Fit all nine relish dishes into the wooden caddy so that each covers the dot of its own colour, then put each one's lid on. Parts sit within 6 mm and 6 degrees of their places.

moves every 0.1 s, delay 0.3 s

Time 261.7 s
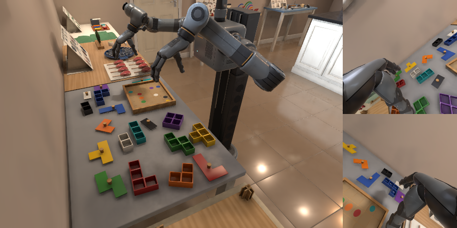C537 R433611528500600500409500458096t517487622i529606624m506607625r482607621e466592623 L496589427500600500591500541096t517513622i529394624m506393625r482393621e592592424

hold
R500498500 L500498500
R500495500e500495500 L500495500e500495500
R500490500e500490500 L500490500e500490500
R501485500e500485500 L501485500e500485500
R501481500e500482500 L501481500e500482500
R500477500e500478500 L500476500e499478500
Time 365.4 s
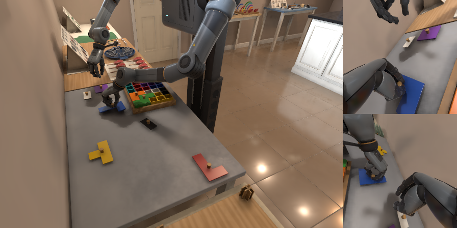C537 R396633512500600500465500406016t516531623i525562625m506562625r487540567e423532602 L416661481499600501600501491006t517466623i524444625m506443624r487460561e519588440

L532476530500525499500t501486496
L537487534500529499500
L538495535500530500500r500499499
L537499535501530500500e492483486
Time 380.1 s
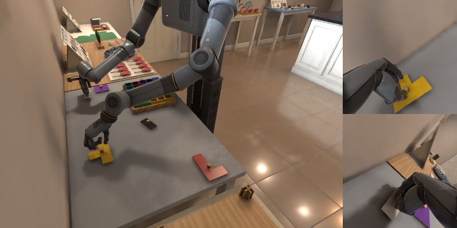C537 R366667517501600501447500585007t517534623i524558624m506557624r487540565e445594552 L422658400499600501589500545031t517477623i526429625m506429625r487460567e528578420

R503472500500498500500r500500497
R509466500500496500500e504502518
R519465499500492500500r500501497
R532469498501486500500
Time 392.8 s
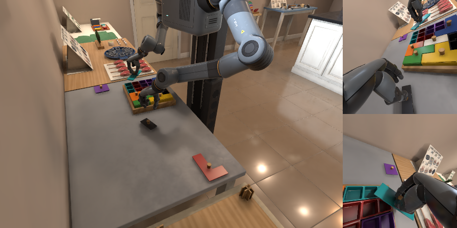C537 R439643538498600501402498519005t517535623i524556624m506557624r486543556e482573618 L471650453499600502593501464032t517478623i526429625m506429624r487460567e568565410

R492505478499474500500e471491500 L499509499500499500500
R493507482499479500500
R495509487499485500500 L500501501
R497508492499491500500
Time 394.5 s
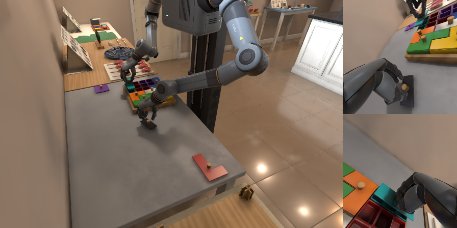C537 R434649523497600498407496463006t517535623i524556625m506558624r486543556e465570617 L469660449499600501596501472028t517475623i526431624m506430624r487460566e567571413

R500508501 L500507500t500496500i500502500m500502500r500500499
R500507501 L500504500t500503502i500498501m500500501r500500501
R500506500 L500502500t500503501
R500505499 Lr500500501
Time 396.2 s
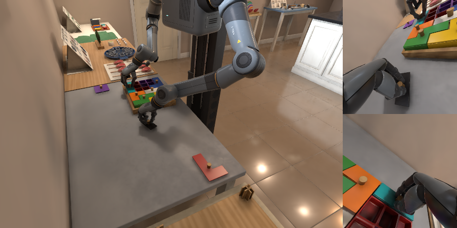C537 R434656523497600498407496463013t517532624i525560625m506562625r486543557e467573615 L469666449499600501596501472008t516467625i524442626m506442625r487460567e566575416

Rt500502500 Lt501487497i499507498m500504498
Rr500500502 Lr500500497
R500498500r500500501 L500497500r500500497
R500494500t500501500 L500492500i499508497r500500497
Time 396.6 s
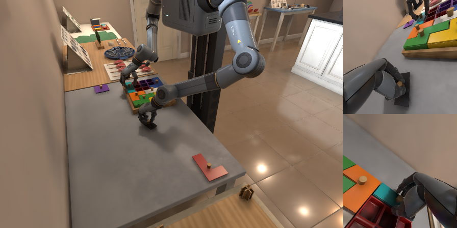C537 R434656523497600498407496463036t517519624i526571625m506571625r487540564e467573615 L469666449499600501596501472006t517465623i524443625m506443624r487460565e566575416

R500488500e495494503 L500485500
R501482500 L500478500t502489496r500500497
R492480502500504500500 L501471504
R477482507500510499500 L503465511501502500500
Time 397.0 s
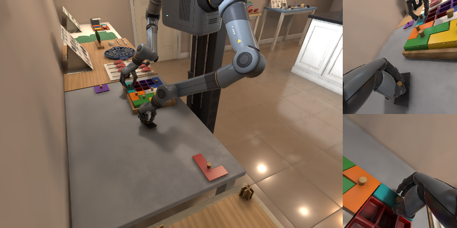C537 R434654523496600498407496463032t517522624i526570625m506571625r487540566e466572616 L469663449499600501596501472006t516465624i524443625m506442625r487460561e567573415

R461487512501516499500 L506465523501504500500t502488496r500499498
R450492516501520499500e490504494 L510471539500506500500t502487496m500505497
R444496518500523500500e489507491 L514481551500508500500t502485496i499509497m500506497r500499499e503506505
R442498519501524500500e489511487 L516491557500509501500t503485495r500498499e500514510
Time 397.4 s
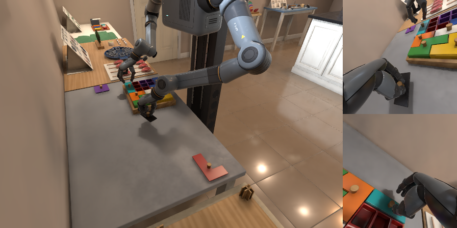C537 R428646525497600499404497472032t517522624i526570625m506571625r487540566e464570617 L470650452499600502595502470006t516465623i524443625m506443625r487460558e569567411

R443502518501524499500e488515483 L517498559500509501500i499510496m500506497
R444507518500524499500e486517480 L517500559501509500500t503485495
R450514516500521500500 L517500558501510500500
R461523512501516500500 L517500558501510500500
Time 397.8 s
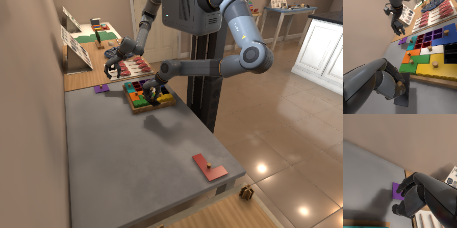C537 R404645532499600500400499506032t517522624i526570625m506571625r487540566e459574612 L476643474498600502591502459005t517465623i524443625m506443624r486458556e570573416

R474527508500510500500 L516501555501509500500
R487525504500505500500 L514503549501508500500
R496517502500502500500 L512505538500506501500
R500508501 L509507526500504501500
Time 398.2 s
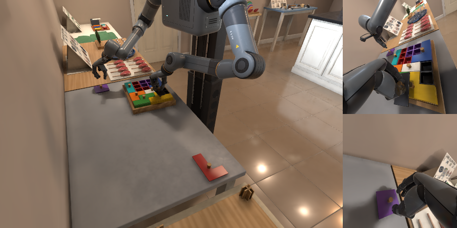C537 R386651538500600501405500532032t517523624i526571625m506571625r487540566e455580605 L482643496498600503585503448005t517465623i524444625m506443624r486457556e568581422

L505507514
R501501499 L502504505501501500500
L500502501
hold
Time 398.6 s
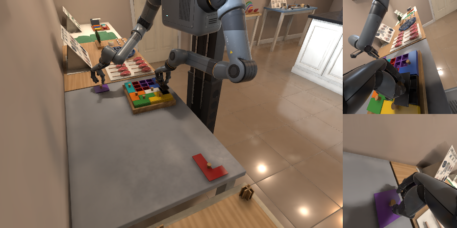C537 R382659539501600500407500536032t517523624i526571625m506571625r487540566e455583601 L487645514497600503580504440005t517465623i524444625m506443624r486457556e567589431

hold
hold
hold
hold
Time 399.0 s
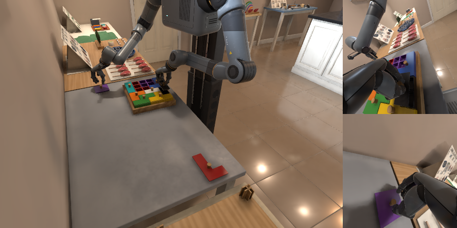C537 R382659539501600501407500536032t517523624i526571625m506571625r487540566e455583601 L487646514497600504580504440005t517465623i524444625m506443624r486457556e567589432

R500504499500502500500t500502500i500498500m500499500 L499502500499500500500
R501508499500504500500t500507499i500496499m500496499r500500499 L499505501499500499500
R501510499500504500500t500502500i500499500m500499500r500500501 L500508501
R501512499t500507499i500496499m500496499r500500499 L500509500
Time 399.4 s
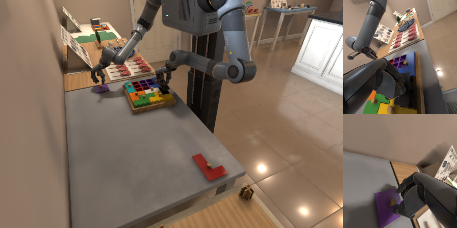C537 R382660539501600501407500537031t517523624i526570625m506571625r487540566e455583600 L487647515497600503580504440005t517465623i524444625m506443624r486457556e566589432

R501511499t500499500i500500501m500499500r500500501e497502495 L500509500
R500510500 L500509499
R499507501i500502500 L501509500
R500504500 L500508500
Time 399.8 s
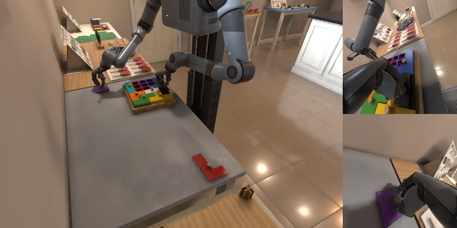C537 R383665538501600501409500540022t517529623i525567624m506567624r487540566e455585598 L487650515498600503580503440005t517465623i524444625m506443624r486457556e566590433

Rm500501500 L500506500
R501501500 L500505500
Lt501485495m500506498
hold
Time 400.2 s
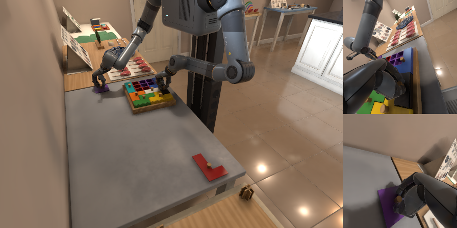C537 R383667539501600501409500540026t517526623i525568624m506567624r487540567e455586597 L487654515498600503580503440005t517465623i524444625m506443624r486457556e566591434

hold
Rt500504500i500496500m500496500 Lt501492498i500505499m500503499
Lt501500500i500500501m500500499
Rt500504500i500496500m500496500 Lt500501500i500499500m500499500
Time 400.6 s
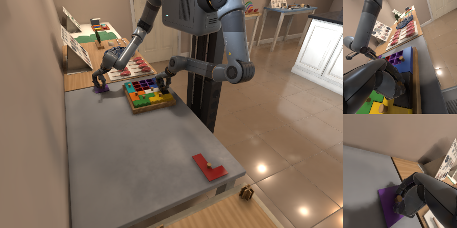C537 R383667539501600501409500540026t517526623i525568624m506568624r487540567e455586597 L487655515498600503580503440005t516465623i524444625m506443624r486457556e566591434

Rt500503500i500496500m500495500 Lt500501500i500499499m500498500
Rt500503500i500496500 Lt500502500i500498499m500498500
Rt500503500i500496500m500495500 Lt500503500i500497500m500497500
Rt500503500i500496500m500495500 Lt500509500i501489500m500491500r500502504
